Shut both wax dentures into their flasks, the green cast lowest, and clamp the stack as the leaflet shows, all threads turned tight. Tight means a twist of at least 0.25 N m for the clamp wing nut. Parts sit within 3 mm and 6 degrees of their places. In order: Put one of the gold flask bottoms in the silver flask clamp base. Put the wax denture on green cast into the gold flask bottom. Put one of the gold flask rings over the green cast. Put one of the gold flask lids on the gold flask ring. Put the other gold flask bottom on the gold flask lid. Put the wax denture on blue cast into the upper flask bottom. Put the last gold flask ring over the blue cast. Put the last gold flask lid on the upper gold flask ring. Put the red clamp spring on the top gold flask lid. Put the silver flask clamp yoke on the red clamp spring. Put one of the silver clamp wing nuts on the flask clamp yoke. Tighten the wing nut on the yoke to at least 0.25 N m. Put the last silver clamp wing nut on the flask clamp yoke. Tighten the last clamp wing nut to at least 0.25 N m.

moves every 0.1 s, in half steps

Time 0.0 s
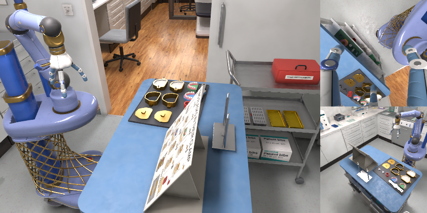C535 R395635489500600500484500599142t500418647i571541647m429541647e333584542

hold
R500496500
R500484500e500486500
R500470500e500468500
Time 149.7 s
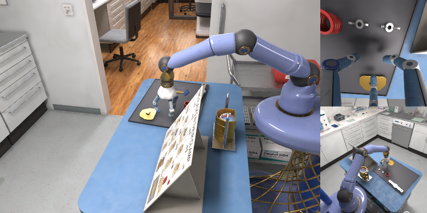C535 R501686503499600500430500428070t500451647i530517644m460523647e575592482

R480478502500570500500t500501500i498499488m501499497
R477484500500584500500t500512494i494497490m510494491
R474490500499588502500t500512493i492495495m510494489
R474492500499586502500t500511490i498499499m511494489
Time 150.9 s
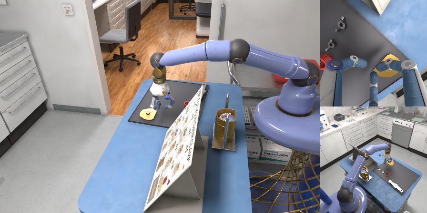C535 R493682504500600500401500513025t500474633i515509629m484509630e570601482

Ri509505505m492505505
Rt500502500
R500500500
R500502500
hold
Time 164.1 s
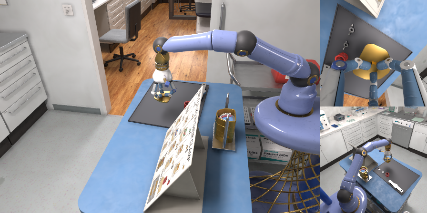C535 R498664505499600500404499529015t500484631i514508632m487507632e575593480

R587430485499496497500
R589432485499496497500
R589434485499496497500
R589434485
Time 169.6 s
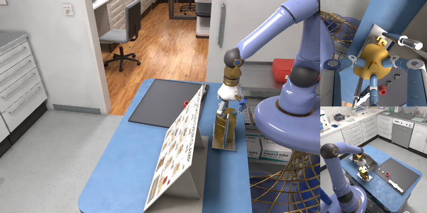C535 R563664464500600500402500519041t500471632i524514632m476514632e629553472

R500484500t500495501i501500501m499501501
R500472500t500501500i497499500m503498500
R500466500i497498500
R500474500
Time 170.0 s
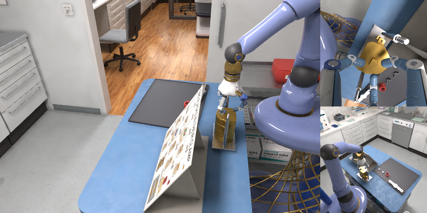C535 R563658464500600500402500519038t500471633i523513633m477513633e631552475

R500484500t500504500
R500492500t500506497i492496496m508496496
Rt500502500i499500500m501500500
Rt500502499i496498498m503498498
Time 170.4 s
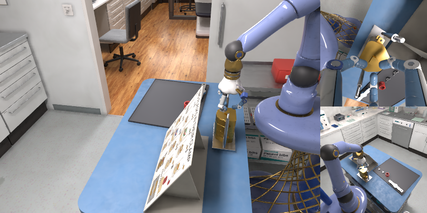C535 R563657464500600500402500519030t500476632i519511631m481511631e632552476

Rt500499502i503502502m497502502
hold
Rt500499501
Rm498501501
Rt500493506i507503506m493504506
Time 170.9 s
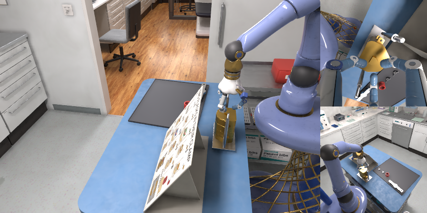C535 R563657464500600500402500519034t500475633i521513633m478513633e632552476

Rt500480513i521512514m479512514
Rt500458515i534519515m467519515
Rt500457508i538522508m462522508
Rt500468501i527516501
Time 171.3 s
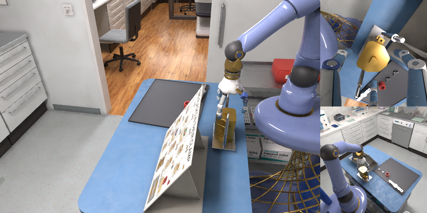C535 R563657464500600500402500519120t500431649i558534649m442534649e632552476

Rt500481498i518511498m482510498
Rt500491498i509505498m491505498
hold
R500496500t500505500i498499500m502499500
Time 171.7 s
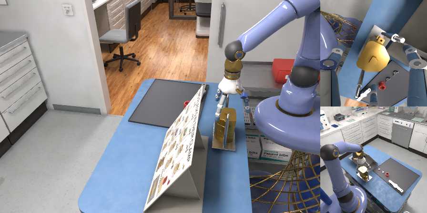C535 R563657464500600500402500519142t500419647i571541647m430541647e632552476

R500482500t500512500i493496500m508495500
R500464500t500513500i490494500m510494500
R501438503t500510499i491495499m509495499
R497418508t500506499i491495499m509495499
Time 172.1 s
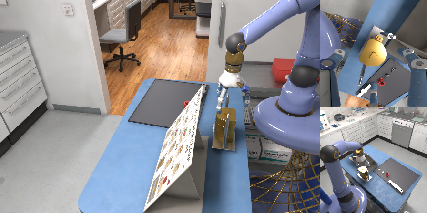C535 R563647464500600500402500519119t500433647i559534647m441534647e635551481

R484416530t500504500i491495500m509494500
R467430557t500504500i490494500m510494500
R451460580502502501500t500505500i489494500m511494500
R445490593502506501500t500507500i490494500m510494500
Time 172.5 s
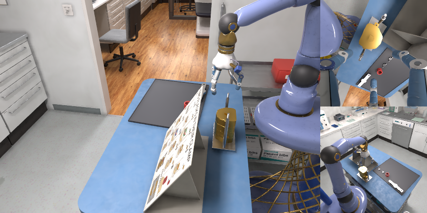C535 R555635476499600500402499519097t500439646i547527647m453527647e635550484

R440510597500506500500t500508500i490494500m510494500e444516454
R440520597501506498500t500508500i490494500m510494500
R441532595502506501500t500508500i490494500m510494500
R445546593502508501500t500508500i490494500m510494500
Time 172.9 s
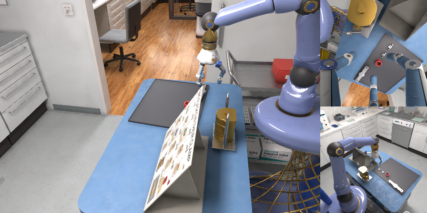C535 R543641496500600499403500524073t500449647i536521647m465520647e621555476

R450562584502508501500t500509500i496497500m504498500
R453574577502508501500t500512500i495497500m504498500
R457580570501506503500t500512500
R459586566502506504500t500502500i495497499m505497499
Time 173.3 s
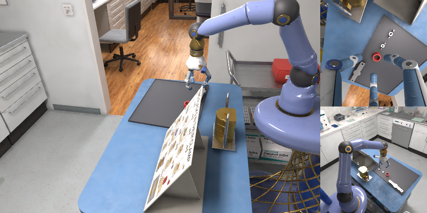C535 R534656512501600499404501529056t500463647i530517647m470518647e603564476

R462592561t500509497i485491495m515491495
R467594553501504503500t500503500i499500500m501500500
R477588537t500508498i494497498m506497498e445548513
R486576522t500499501i507504502m493504502
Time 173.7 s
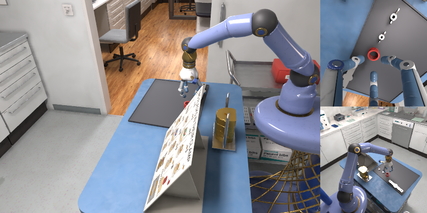C535 R528675522500600500405500531041t500468645i524514645m477514645e589574479

R495554509t500499501
R499532502m494503502
R500514500i503502501
R500506500
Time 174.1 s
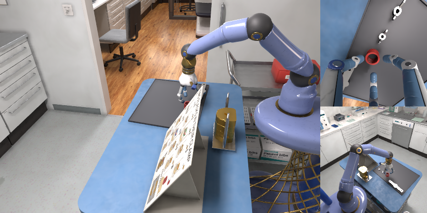C535 R528681522500600500405500531051t500466647i529517646m471517647e586578480

hold
hold
hold
R503514499500480500500
R506528499500462500500
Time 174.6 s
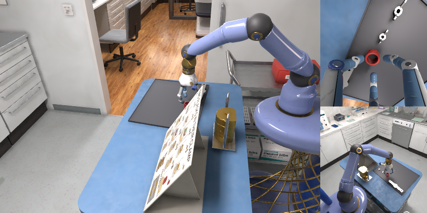C535 R528682522499600500404500527052t500466647i529517647m471517647e585578481

R504536498500468500500
R503534499
R500530500
R500522500t500503500i497499500m503499500
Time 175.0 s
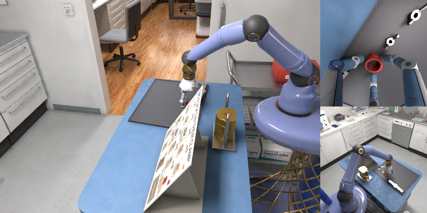C535 R529689522500600500401500513052t500466647i529517647m471517647e583580482

R500510500t500505500i496497500m505498500
Rt500505500i496497500
Rt500505500i496497500m504497500
Rt500505500i495498500m504497500
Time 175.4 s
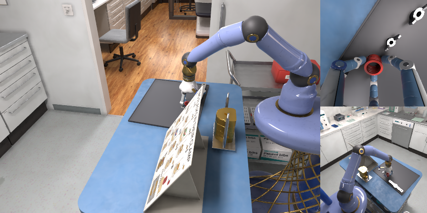C535 R529691522500600500401500513041t500472647i525514647m475515647e583580483

Rt500505500i495498500m504497500
Rt500499500i499500500m505497500
Rt500505498i494496497m506497497
Rt500510496i488492494m512493494
Rt500511496
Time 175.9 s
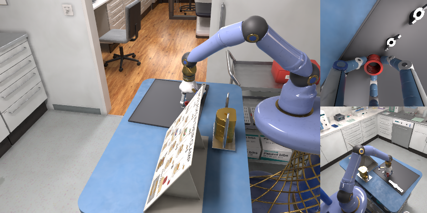C535 R529691522500600500401500513036t500474646i523513646m478513646e583580483

hold
hold
R500492500
R500482500
R500466500
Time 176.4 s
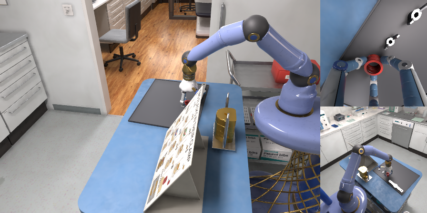C535 R529688522500600500401500513036t500474646i523513646m478512646e583580482

R500450500
R502430497i488493495
R507414493t500512496i486492494m513492494e536466487
R514404481t500513495i484491493m514491493
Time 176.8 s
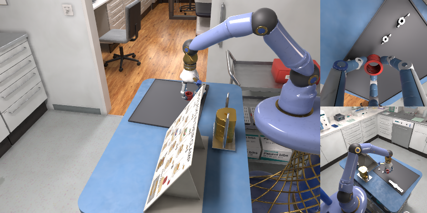C535 R529673521499600500401499513036t500474646i523513646m478512646e589574481

R521404466m515491493
R527408456501502498500t500513495i484490493
R533412447
R538416442499504497500
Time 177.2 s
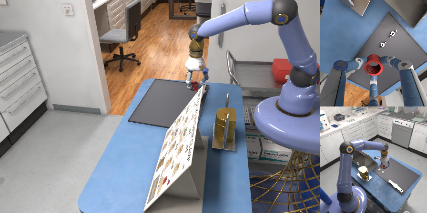C535 R535654511499600501401499514035t500474646i522513646m478512646e603564478

R540418440
R540424435498504499500
R543434430
R548448422499504497500e572472505
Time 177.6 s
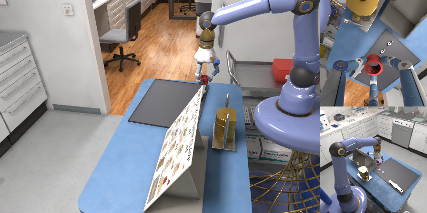C535 R543639497498600500401498516035t500474646i522513646m478512646e619556478

R551458414499504497500
R552474408
R555484407499502497500
R557492408499504497500
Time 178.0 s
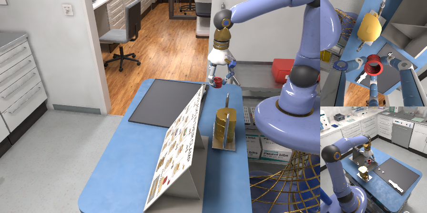C535 R555633478499600500402499519035t500474646i522513646m478512646e633551482

R553504410
R545534424
R532564445
R516578470
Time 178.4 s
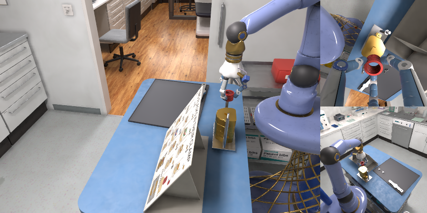C535 R563642464500600501402500520035t500474646i522513646m478512646e637550485

R506572490
R501554498499500502500
R500534500
R502516501
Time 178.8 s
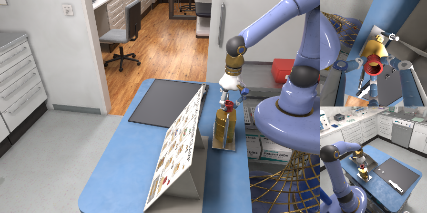C535 R563652464500600500402499520035t500474646i522513646m478512646e634551480

R500508500
Ri485489493
R499500502
hold
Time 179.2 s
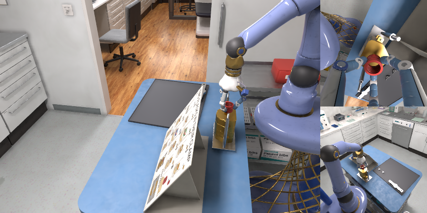C535 R563653464499600500402499520035t500474646i523512646m478512646e634551479

hold
hold
R501504498
R498508499
R498510499
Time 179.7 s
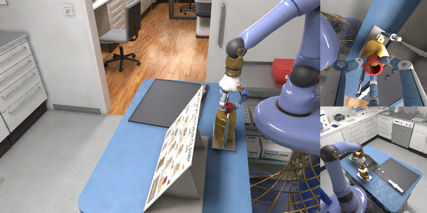C535 R563654464499600500402499520035t500474646i523512646m478512646e633551479

R500508500
R502510501
R502512501
R500512500
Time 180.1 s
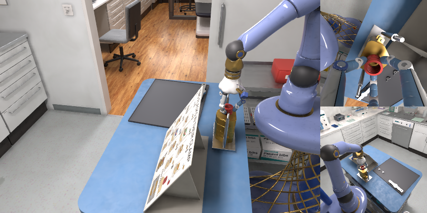C535 R563657464499600500402499520035t500474646i523512646m478512646e632552477

R500510500
R500506500
hold
hold
R500500500
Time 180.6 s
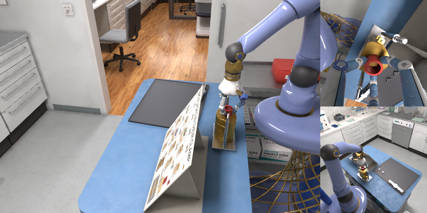C535 R563658464499600500402499520035t500474646i523512646m478512646e632552477

R500502500t500510496i489492495m512493495
Rt500504499i496497499m504498499
Rt500499500i501500500m499500500
Rt500499500i501501500m499501500
Rt500498500i501501500m499501500
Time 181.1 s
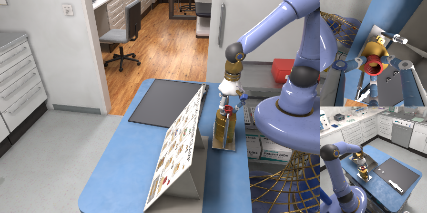C535 R563658464499600500402499520039t500472647i524514647m477513647e632552477

Rt500498500i502501500m498501500
Rt500494500i505503500m495503500
Rm495503500
hold
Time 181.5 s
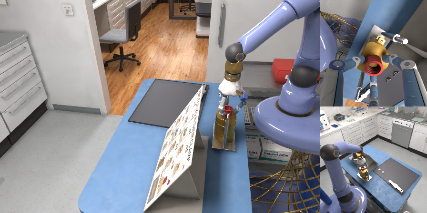C535 R563659464499600500402499520048t500467647i528516647m473516647e632552477

Rm498501500
R500498500
R500490500
R500478500
R502456501
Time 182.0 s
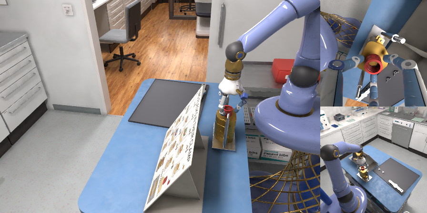C535 R563656464499600500402499520051t500466647i530517647m471517647e633552478

R502440501
R499452502
R500478500
R498494499
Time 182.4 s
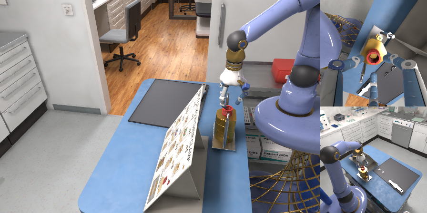C535 R563647464499600500402499520051t500466647i530517647m471517647e636551483

R500496500
hold
hold
hold
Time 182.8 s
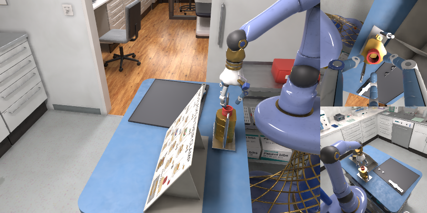C535 R563647464499600500402499520051t500466647i530517647m471517647e636551483

R500484500t500495500i504503500m495503500
R500466504t500494500i505503500m494503500
R498446522
R493438545
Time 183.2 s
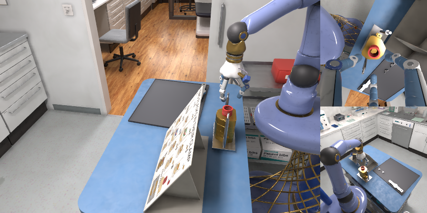C535 R563641465499600500402499520062t500461647i534519647m466519647e638550486

R488458577501502498500i501501500
R486486599
R483502612501504498500
R483510612500504500500
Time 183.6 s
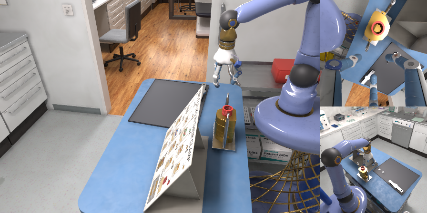C535 R560636487500600500402500522064t500460647i534520647m465520647e638550490

R484518610500504500500
R482526609e461508469
R483536607502504501500e444512461
R482544602
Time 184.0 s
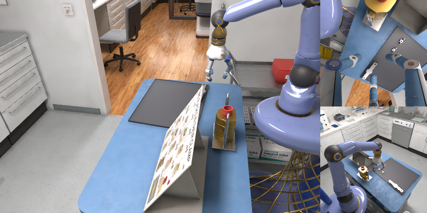C535 R556642510500600499403500524064t500460647i534520647m465520647e630552484

R484552603503504502500
R484556598502504501500
R483558595502504501500
R483560595502504501500
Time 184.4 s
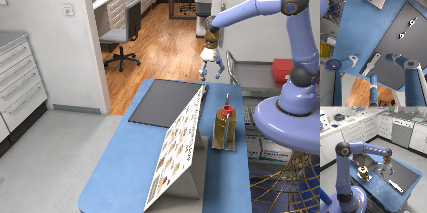C535 R553654530500600499404500527064t500460647i534520647m465520647e613557482

R483560595502504501500
R483562595502504501500
R485568589
R487574579503502502500
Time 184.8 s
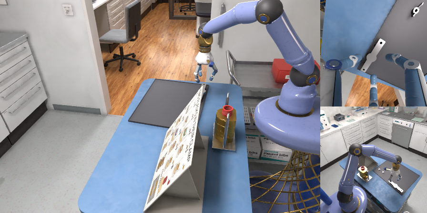C535 R550665547501600499404501529064t500460647i534520647m465520647e597567491

R491574556e448546534
R493568531e460538522
R494550513e475524513
R497530505e487512506
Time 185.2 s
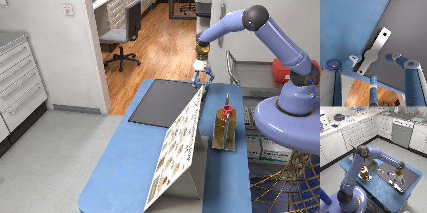C535 R549680556500600500404500529064t500460647i534520647m465520647e588575497

R500514500
R499506497
hold
hold
hold
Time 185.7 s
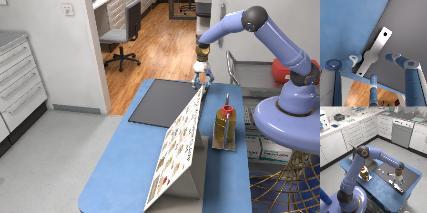C535 R549681556500600500404500529064t500460647i534520647m465520647e587575497

R503516499
R504532500
R503542502
R502540501
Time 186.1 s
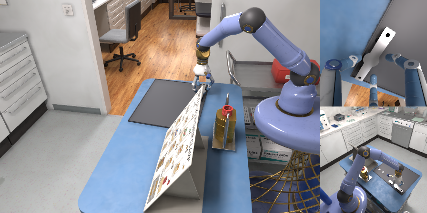C535 R549686556500600500404500529064t500460647i534520647m465520647e585577498

R500532500
R500522500
R500510500
R500504500
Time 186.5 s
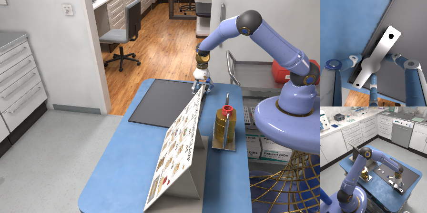C535 R549692556500600500404500529064t500460647i534520647m465520647e583580500

hold
Rt500503500i498498500m503499500
Rt500505500i496497500m505498500
Rt500505500i496497500
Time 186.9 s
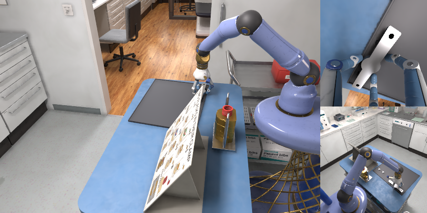C535 R549692556500600500404500529058t500463647i532518647m468519647e583580500

Rt500505500i495498500m505497500
Rt500505500i495498500m504497500
Rt500501500i495498500m504497500
Ri496497500m505497500
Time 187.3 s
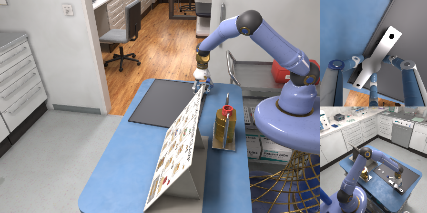C535 R550692556500600500404500529049t500465647i527516647m473515647e583580500

Ri496497500m505497500
Ri496497500m505498500
Ri495498500m505497500
Ri495497500m505497500
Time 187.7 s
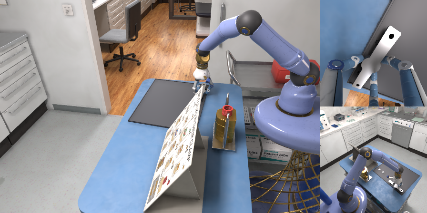C535 R549692556500600500404500529042t500464647i522513647m478513647e583580500

Rt500505499i495497498m505497498
Rt500516495i485490492m516490491
Rt500526490i475484484m526484483
Rt500528488i472482481m529482480
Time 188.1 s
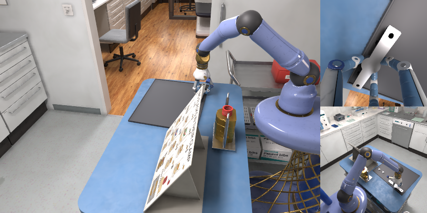C535 R550692556500600500404500529037t500466646i519512645m481512646e583580500

Ri473483482m527482482
hold
Rt500526489
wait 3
R500490500i474482482m526481482
R500478500
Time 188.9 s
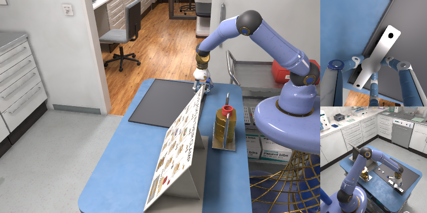C535 R549692556500600500404500529036t500467646i519512645m482512645e584580500

R500460500
R501444498
R503422492
R504406479t500527489i475481482m525480482e538462469
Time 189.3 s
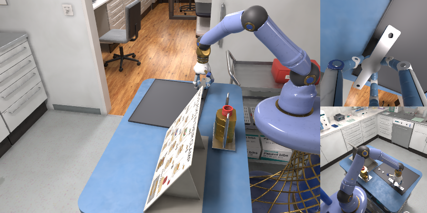C535 R549681555499600501404499529036t500467646i519512645m482512645e588574497

R508406456
R510416434
R513426419498500499500
R514432410
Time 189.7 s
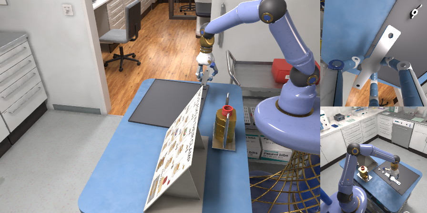C535 R551663543499600501404499529036t500466646i519512645m481512645e600564488

R514436405498498499500
R515438403499496497500e575464466
R515440403
R512440404498498499500
